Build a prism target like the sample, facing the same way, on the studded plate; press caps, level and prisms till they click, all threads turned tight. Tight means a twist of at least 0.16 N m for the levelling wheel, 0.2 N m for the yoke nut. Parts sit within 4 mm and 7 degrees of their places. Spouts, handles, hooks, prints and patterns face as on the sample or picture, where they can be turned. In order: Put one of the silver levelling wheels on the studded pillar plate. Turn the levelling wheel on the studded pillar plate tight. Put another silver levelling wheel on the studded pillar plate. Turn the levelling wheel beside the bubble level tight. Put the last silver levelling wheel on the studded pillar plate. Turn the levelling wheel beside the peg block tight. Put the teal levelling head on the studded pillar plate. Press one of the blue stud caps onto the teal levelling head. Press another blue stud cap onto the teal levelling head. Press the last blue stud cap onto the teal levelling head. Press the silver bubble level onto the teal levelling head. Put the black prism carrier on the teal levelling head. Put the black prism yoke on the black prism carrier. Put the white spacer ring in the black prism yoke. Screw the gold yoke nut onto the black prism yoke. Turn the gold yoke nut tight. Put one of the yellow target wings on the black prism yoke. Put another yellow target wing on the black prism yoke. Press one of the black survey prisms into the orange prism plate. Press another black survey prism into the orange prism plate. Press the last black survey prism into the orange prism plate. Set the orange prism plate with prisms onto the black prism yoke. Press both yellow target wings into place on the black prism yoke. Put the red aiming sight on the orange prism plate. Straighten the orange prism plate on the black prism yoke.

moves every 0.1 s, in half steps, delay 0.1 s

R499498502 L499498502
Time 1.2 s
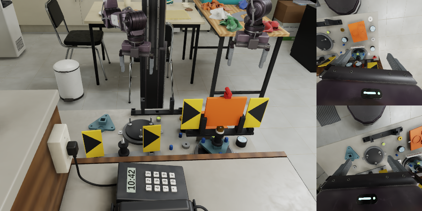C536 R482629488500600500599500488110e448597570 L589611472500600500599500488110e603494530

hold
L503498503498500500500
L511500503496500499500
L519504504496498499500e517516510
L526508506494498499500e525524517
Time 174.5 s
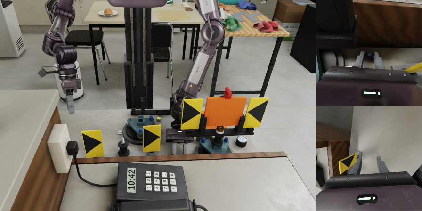C536 R419652447502594466461532586044e395589549 L527688415498550413400500502030e559588499

L500498502500500500470
hold
hold
hold
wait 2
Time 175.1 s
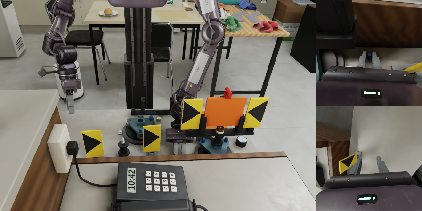C536 R419652447502594466461532586044e395589549 L527688415498550414400500502014e560588499

L501496504
L502492516
L501486531
L503484545e528490504
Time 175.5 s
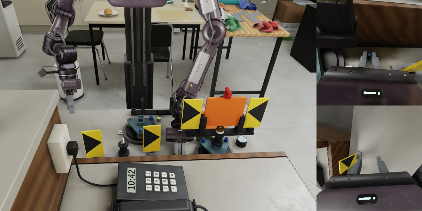C536 R419652447502594466461532586044e395589549 L527687417498550414400500502014e561588499

L502486551
L502486551
L503488553
L503488547
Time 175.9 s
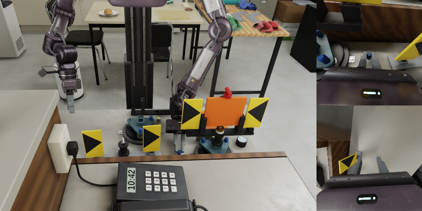C536 R420652447502594466461532586044e395588549 L527684427498550414400500502014e568586501

L500490535
L501496520
L500498508
hold
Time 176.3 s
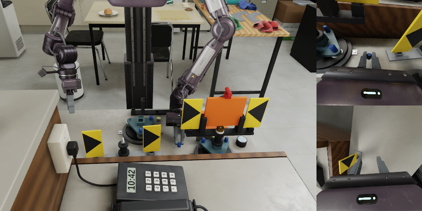C536 R420652447502594466461532586044e395588548 L527682435498550414400500502014e571585504

hold
hold
hold
L488484509500502500500
L472470519500504500500
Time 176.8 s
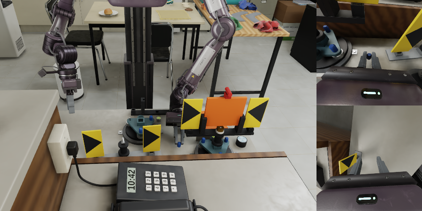C536 R420652447502594466461532586044e395588548 L527682435498550414400500503014e571585504

L452464530500506500500
L436462542500508500500
L425464549500510500500
L420468550500512500500
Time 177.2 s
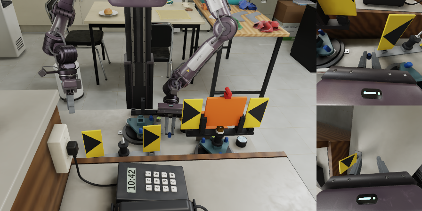C536 R420652447502594466461532586044e395588548 L515674442493551414400500508014e572584503

L420472552500514500500e474510494
L420474552500514500500e470512495
L420476550498512500500e468520512
L420480552498512500500e467526526
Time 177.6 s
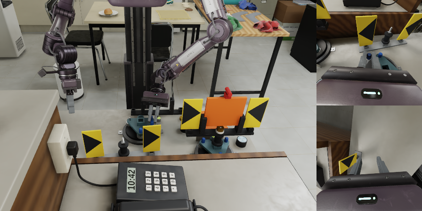C536 R419652447502594466461532586044e395588548 L497668453485551415402500518014e567587502

L420484552498512500500e463526525
L422488552498510500500e461526534
L433500545498508500500e459524535
L449512535500506500500
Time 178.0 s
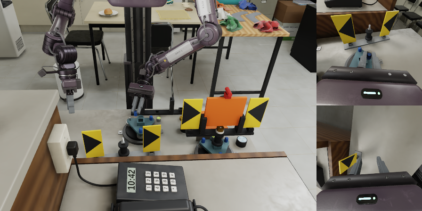C536 R419652447502594466461532586044e395589548 L479665465478550416403501526014e559593509

L474518519
L495518505
L502512501
hold
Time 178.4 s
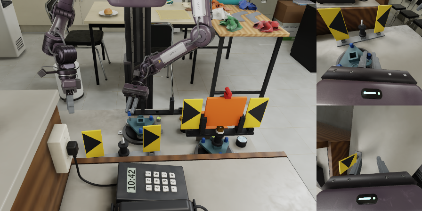C536 R419652447502594466461532586044e395589548 L474669468476550417404501528014e552595513

hold
hold
L502508501
L502518501
L502518501
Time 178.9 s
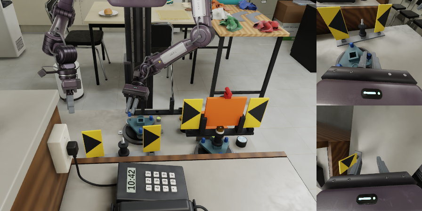C536 R419652447502594466461532586044e395589548 L474670468476550417404501528014e552596513

L502514501
hold
L500502502
hold
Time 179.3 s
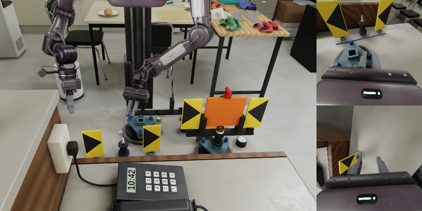C536 R419652447502594466461532586044e395589548 L474673468476550417404501528014e551596514

hold
L503510503
L503520503
L502522501
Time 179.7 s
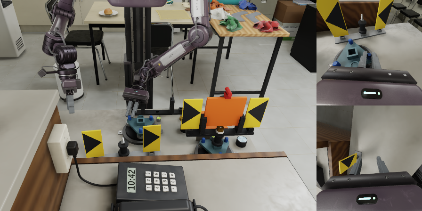C536 R419652447502594466461532586044e395589548 L474675468476551417404501528014e550596515

L502522501
hold
L502522501
hold
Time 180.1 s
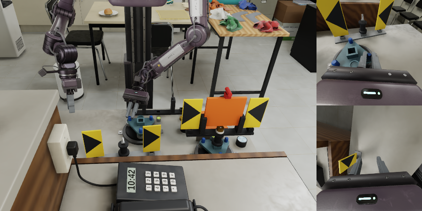C536 R420652447502594466461532586044e395589548 L474675468476548415404500527014e548597516

hold
L502510501
L502500501
L502498501
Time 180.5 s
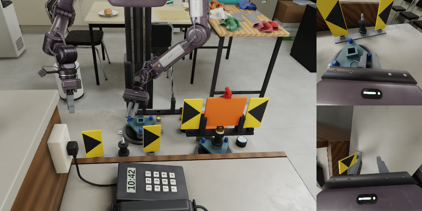C536 R419652447502594466461532586044e395589548 L474676468476549416404500528014e548597516

hold
hold
hold
hold
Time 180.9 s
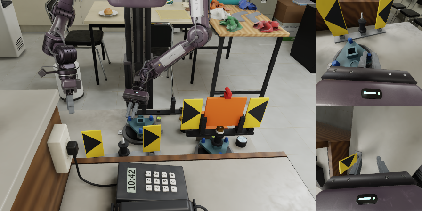C536 R419652447502594466461532586044e395589548 L474676468476550417404500528014e549597515

hold
hold
L500496502
hold
hold
L502496501499500502512
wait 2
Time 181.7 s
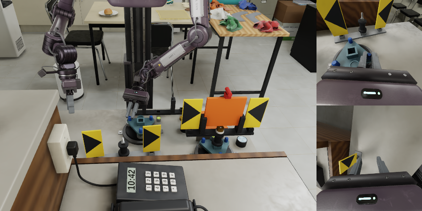C536 R419652447502594466461532586044e395589548 L474676468476550417404500528014e550596515

hold
hold
hold
hold
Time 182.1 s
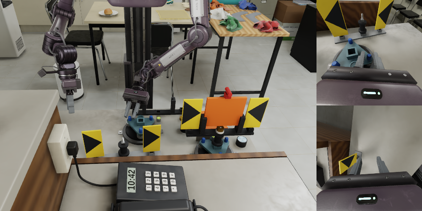C536 R419652447502594466461532586044e395589548 L474675467476550417404500528026e550596515

hold
hold
L505482505508498500510
L510464508518496500500
L523460511526496498500
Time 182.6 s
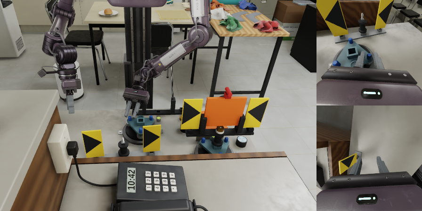C536 R419652447502594466461532586044e395589548 L474674468476552418404499527026e552596514

L535462516531494499500e569472477
L542472521533492500500
L544482522534492498500
L545490524534492498500
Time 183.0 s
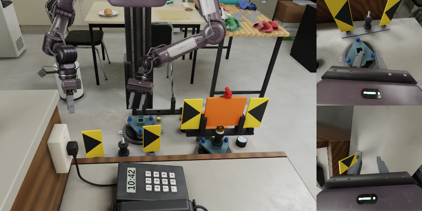C536 R419652447502594466461532586044e395589548 L480666471479567429403495523036e566590510

L545496524534492498500
L543504525534492496500
L542508521534490496500
L540512521534490496500
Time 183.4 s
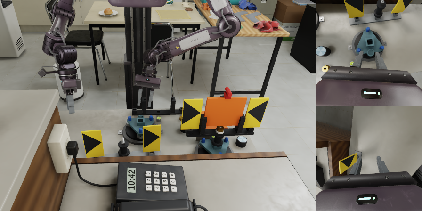C536 R419652447502594466461532586044e395589548 L491665476486586451401492514036e579585514

L541516523534490494500
L541522523534490494500
L540528521534490494500
L540538519533490492500
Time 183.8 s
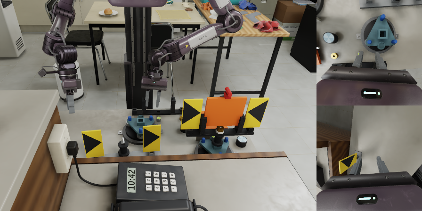C536 R420652447502594466461532586044e395589548 L500669480493596474400493503036e582585529

L532544515531492492500
L521544511525494494500
L510536506517494494500
L503518503
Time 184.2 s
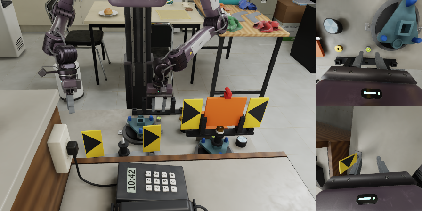C536 R420652447502594466461532586044e395589548 L506677484498600494400498496036e570592539

L500504500502500500500
hold
hold
L500520500
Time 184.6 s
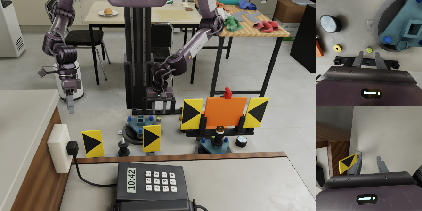C536 R420652447502594466461532586044e395589548 L507681484500600500400500494036e566593539

L500540498
L501542498
L502532500
L500516500
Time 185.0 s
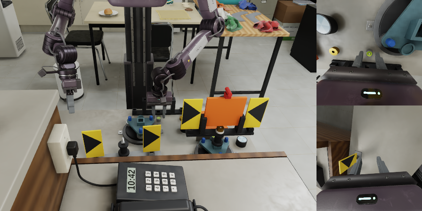C536 R419652447502594466461532586044e395589548 L507687484500600500400500494036e566594535

hold
hold
hold
L502500501500500500464
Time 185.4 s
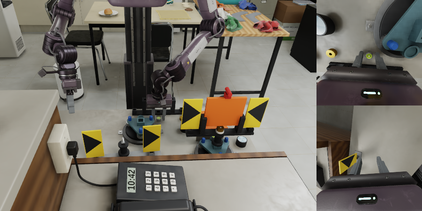C536 R419652447502594466461532586044e395589548 L507690483500600500400500494036e566594534

hold
hold
L500498502
hold
hold
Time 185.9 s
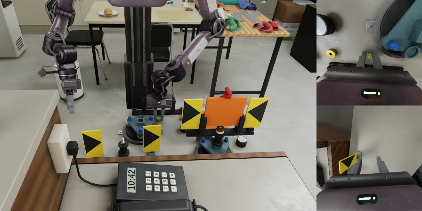C536 R419652447502594466461532586044e395589548 L507690483500600500400500494020e566594534

L500496502
L493480498
L484460494
L468442485
